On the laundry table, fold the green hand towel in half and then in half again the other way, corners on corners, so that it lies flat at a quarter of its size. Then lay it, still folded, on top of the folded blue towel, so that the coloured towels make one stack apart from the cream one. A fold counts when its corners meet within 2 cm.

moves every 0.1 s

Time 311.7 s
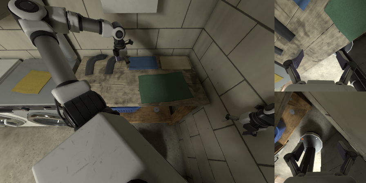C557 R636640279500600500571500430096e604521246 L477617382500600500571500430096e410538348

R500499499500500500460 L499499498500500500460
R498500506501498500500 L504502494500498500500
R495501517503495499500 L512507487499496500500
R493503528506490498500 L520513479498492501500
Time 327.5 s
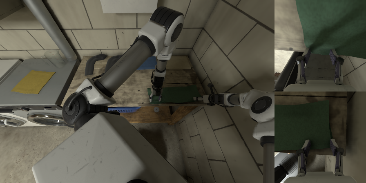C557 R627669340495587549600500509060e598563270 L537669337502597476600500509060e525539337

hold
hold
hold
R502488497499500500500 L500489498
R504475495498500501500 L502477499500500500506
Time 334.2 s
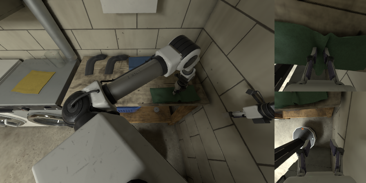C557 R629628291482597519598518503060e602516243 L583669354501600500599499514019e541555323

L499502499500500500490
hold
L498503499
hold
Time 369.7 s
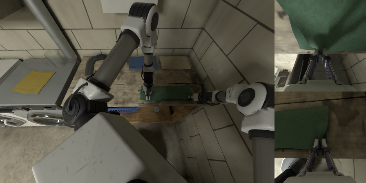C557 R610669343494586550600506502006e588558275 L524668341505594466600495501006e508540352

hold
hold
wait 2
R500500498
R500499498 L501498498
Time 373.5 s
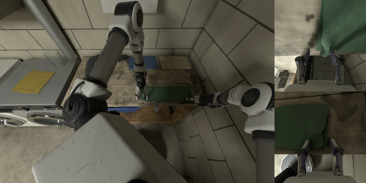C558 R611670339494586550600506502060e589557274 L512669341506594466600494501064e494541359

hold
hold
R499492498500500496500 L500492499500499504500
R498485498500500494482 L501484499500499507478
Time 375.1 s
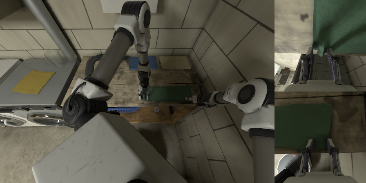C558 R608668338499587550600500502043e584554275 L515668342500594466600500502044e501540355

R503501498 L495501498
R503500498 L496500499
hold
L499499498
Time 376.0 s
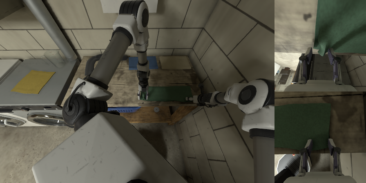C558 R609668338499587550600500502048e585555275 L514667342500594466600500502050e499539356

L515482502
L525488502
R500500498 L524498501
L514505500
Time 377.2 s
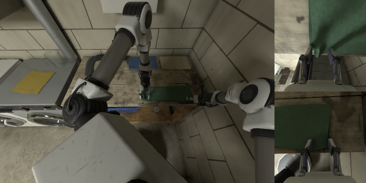C558 R610666338499587550600500502048e585554275 L517668343501594466600500502050e502540355

R505463488496499502500 L496501499
R508457479494499503500 L497500498
R513457467492499504500
R516463458490499505500 L499500498
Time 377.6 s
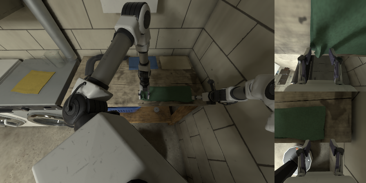C558 R614651330495591542600504503060e585540271 L516669343501594465600500502055e501540356

R518469452489498506500 L496500499
R519471450489498506500 L492500500
R518472449489498506500 L485499500
R518473450489499506500 L480500501
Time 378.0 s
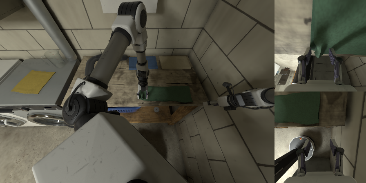C557 R621640312487595530599512504060e592528260 L512669343501594465600499502055e497540358

R517474451489499505500 L476500501
R516475454491499504500 L476500502501500501500
R514479462493499502500 L479499501
R510485471495499502500 L484499501
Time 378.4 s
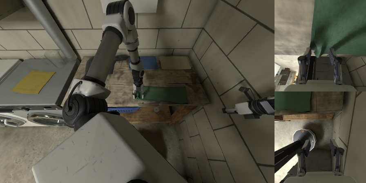C557 R626631297482596521598517504060e599519248 L504669344502594466600499502055e486541362

R505493484 L491500500
R502497493
L498500499
hold
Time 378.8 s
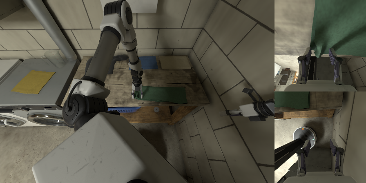C557 R628630294481596519598518504060e601518246 L502669345501594466600500502055e483541363

hold
R499499498
L500494499
L501484498
L505478498
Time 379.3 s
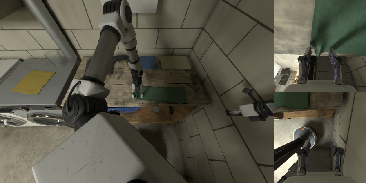C558 R628630293481597518598518504060e601518245 L503667344501594466600500502055e482539362

L512480498
L516488498
L517496499
L512503500
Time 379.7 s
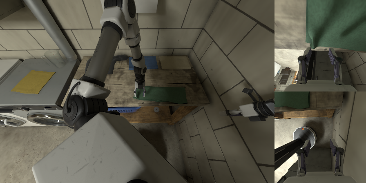C557 R628630294481597518598518504060e601518246 L508662344500594466600501502055e488534359

L506507500
L502509499
L502509499
L505508499
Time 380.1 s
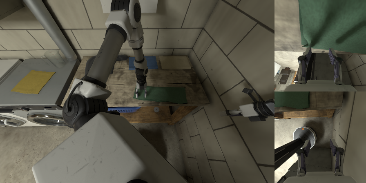C557 R628630293481597518598518504060e601518245 L510665344500594466600501502055e492537358

L506507499
L504506499
L500504499
L496502499
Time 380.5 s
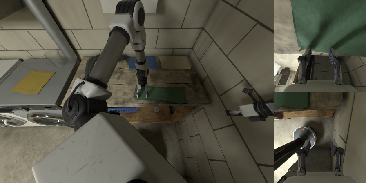C557 R628630293481596518598518504060e601518246 L512668344500594466600501502055e495540358

L492500499
L490500499
L489500499
L489500499
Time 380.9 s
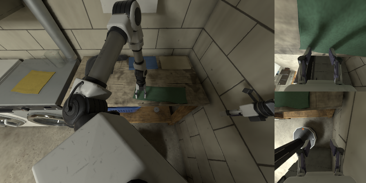C557 R628630293481596518598518504060e601518245 L509668344501594466600500502055e491540360

L491499499
L494499499
L497499498
hold
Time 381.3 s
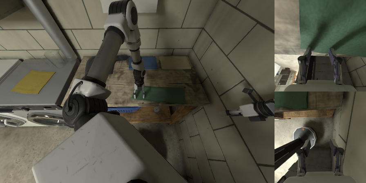C557 R628630293481596518598518504060e601518245 L506668344501594466600500502055e488540361

L499499499
hold
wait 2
L500487499500501500500
L504474499500501500505
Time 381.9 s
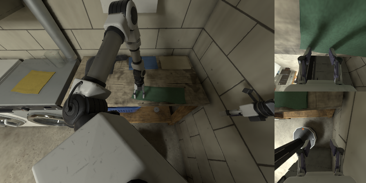C558 R628630293481597518598518504060e601518245 L506667344500594466600500502055e488539361

L517464501
L531464503501501500500
L546472505502502500500
L555481506503503500500
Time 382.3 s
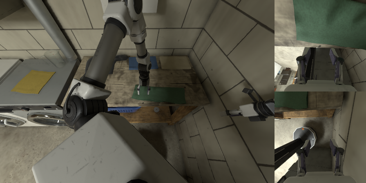C557 R628630293482597518598518504060e601518246 L517655346500595468600500500060e495528352

L560488507504504500500
L561491508504504499500
L561492507504503499500
L560494505504503498500
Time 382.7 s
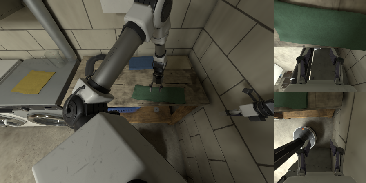C557 R627630293481597518598518504060e600518246 L539651349497596473600502495060e515528338

L560497502505502499500
L562499500506503500500
L562501498508503502500
L562501498510504502500
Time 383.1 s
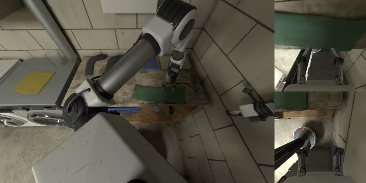C557 R628630293481597518598518504060e600518246 L563650350494598481600504491060e530534327

L561502497512504503500
L560504497512504503500
L556512498511504503500
L551520498509504502500
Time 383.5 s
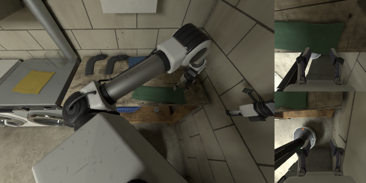C557 R627630294481596519598518504060e600518246 L585652350488599496599511487060e541547317

L537525499506502501500
L524523499
L510515500
L502507499
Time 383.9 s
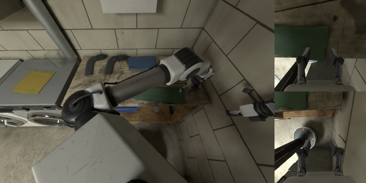C557 R627630293481596519598518504060e600518245 L596660349486599501598514486060e545563317

L499501499
hold
hold
L499507497500501498503
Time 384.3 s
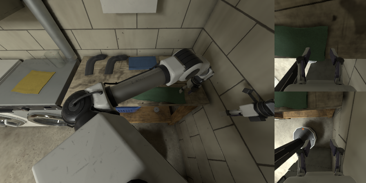C557 R627630293481596519598518504060e600518246 L597660349487599502598513486060e545563317

L498514495500502497500
L498518495500502497500
L498517497
L498514499
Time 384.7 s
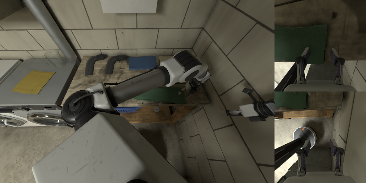C557 R627630293481596519598518504060e600518246 L597666348490599502598510484063e545566317

L498511499
L499507500
L498505499
L498502500
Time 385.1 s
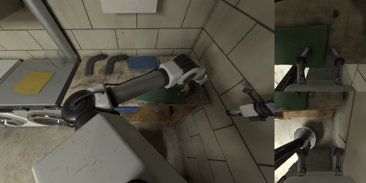C557 R627630293481596519598518504060e600518246 L597670348490599502598510484063e545569317

hold
hold
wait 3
L497499500
hold
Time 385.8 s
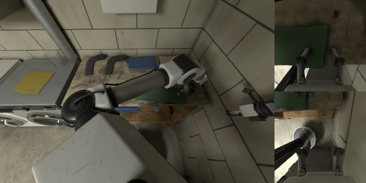C557 R627630293481596519598518504060e600518246 L597671348490600502598510484063e545569317

hold
hold
L497496500
L496494500500499500500
L494495500
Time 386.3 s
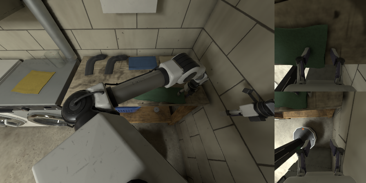C557 R627630293481596519598518504060e600518246 L596670348490600502598510484063e545567317

L492499499
L493502500
L496504500
L498503500
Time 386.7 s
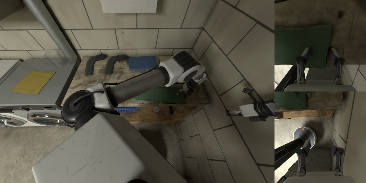C557 R627630293481596519598518504060e600518246 L594670349490600502598510485063e545567318

L498501499500500500492
L497499499500500501500
L495498500500500501485
L495498500
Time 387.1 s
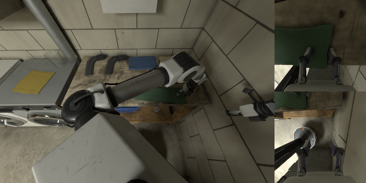C557 R627630293481596519598518504060e600518246 L594670349489599502598511485048e545567318

L494498500500500501492
L494498500
L494498500500500501492
L494498500500500502500
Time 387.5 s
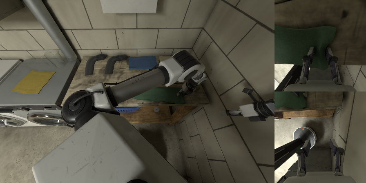C557 R627630293481596519598518504060e600518246 L592670349488599502598512485033e545565318

L494498501500500502490
L494499501500500502500
L493499500500500501493
L493499500
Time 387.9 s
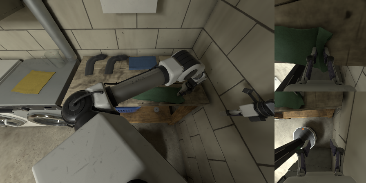C557 R627630293481596519598518504060e600518246 L590669349485599502598515485017e545565318

L493498500500500500491
L494499500
L495499500
L496500500
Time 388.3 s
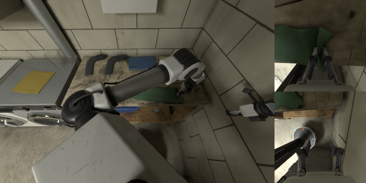C557 R627630293481596519598518504060e600518246 L589669349485599502598515485012e544564318

hold
L498500499501500500506
L498499499501500500490
hold
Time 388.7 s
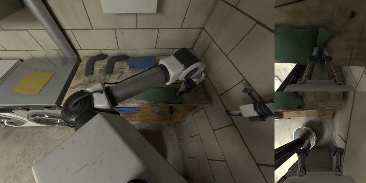C557 R627630293481596519598518504060e600518246 L588669349485599503598516485011e544563318

L498500500500500500495
L499500500499500500495
L499500500499500500495
hold
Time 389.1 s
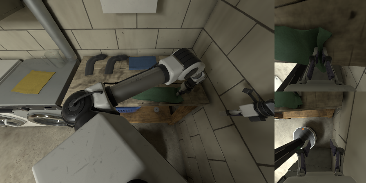C557 R627630293481596519598518504060e600518246 L588669350484599502598516485010e544564318

hold
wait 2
L496489499
L493477499500500498500
L488463500499500495500
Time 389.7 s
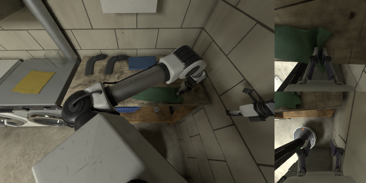C557 R627630293481596518598518504060e600518245 L587665349485599502598515485009e544559317

L483457501497501492500
L479457502495501487500
L477462503493501484500
L475468503492501482500
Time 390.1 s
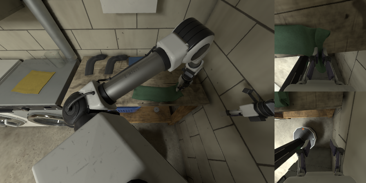C557 R627630293481596519598518504060e600518246 L581650350500600498599500483009e538538317

L474472503492501481500
L473477503493501481500
L471479503493501481500
L468481503493502482500
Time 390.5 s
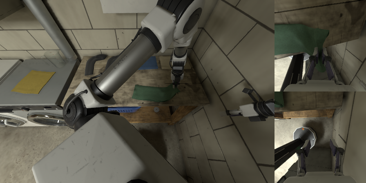C557 R628630293481596519598518504060e600518246 L571641351524596488595474483009e525524324

L464483503493502482500
L459485503493502483500
L455487504494501484500
L451491503496500484500
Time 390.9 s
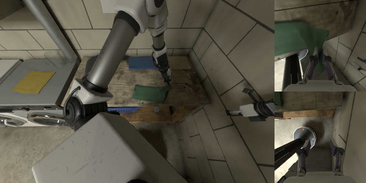C557 R628630293481596519598518504060e601518246 L556635353546587479586451485009e503518340

L450496503498499483500
L451502503499499482500
L454508503499499481500
L456513502499498481500
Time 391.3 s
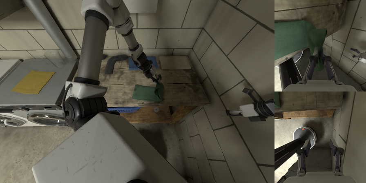C557 R628630293481596519598518504060e601518245 L538635355565573478572432488008e469524357

L457517502500498482500
L457522502500498485500
L458526502500498487500
L460531502500497489500
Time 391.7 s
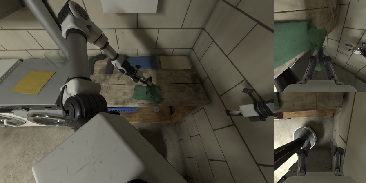C558 R628630293481596519598518504060e602518245 L522643356580556480556417491008e435547364

L463535502501497489500
L467539501501497490500
L472539501501497491500
L479534501
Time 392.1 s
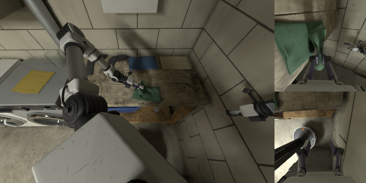C557 R628630293481596518598518504060e602518245 L509657357588545484544410493008e426563364

L486526500
L493514499
hold
L499499498
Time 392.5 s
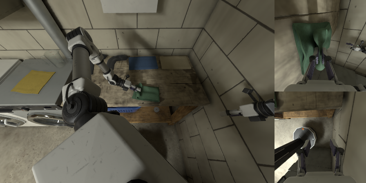C558 R628630293481597518598518504060e601518245 L505665357589544485543410492008e431567366

hold
L499499499500500499500
L500499499
hold
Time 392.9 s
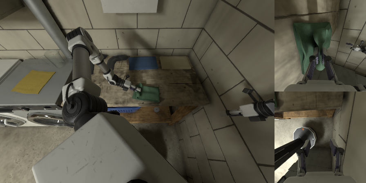C557 R628630293481597518598518504060e601518245 L505665357589543485542410492008e431567367

hold
L501495498500500500518
L503491498500500500538
L505488498
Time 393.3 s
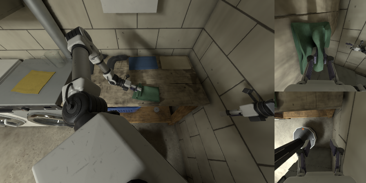C557 R628630293481597518598518504060e601518245 L506663357589543485543410493028e430566366

L505487498500500500537
L505487498
L504488498500500500516
L504490498
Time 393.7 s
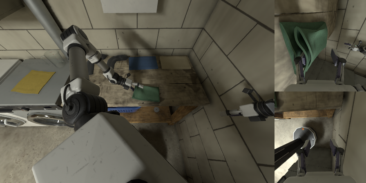C557 R628630293481596518598518504060e601518245 L508659357589544485543410493073e426564365

L503492498
hold
hold
hold
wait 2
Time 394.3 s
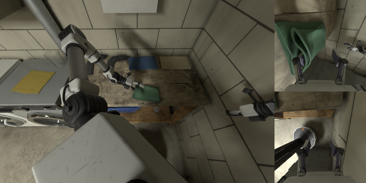C557 R628630293481597518598518504060e601518245 L509658357589543485543410493074e425564364

L500498498
L501498498
hold
L500498498
hold
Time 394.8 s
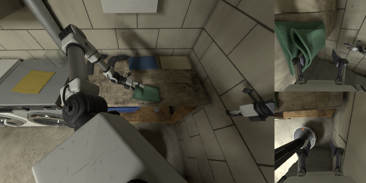C557 R628630293481597518598518504060e601518245 L509657356589543485543410493074e425563364

hold
hold
L498503499500500500478
L495508500501500500460
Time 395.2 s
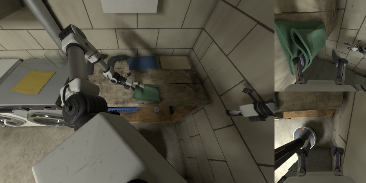C557 R628630293481597518598518504060e602518246 L509658357589543485543410493066e426564364

L494511500501500500460
L494511499500500500460
L494510499500500500481
L495509499500500500482
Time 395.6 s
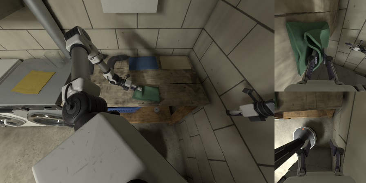C557 R628630293481597518598518504060e601518245 L506663357589543485542410492011e429565366

L496506499
L497504499
L497501500
L496500501
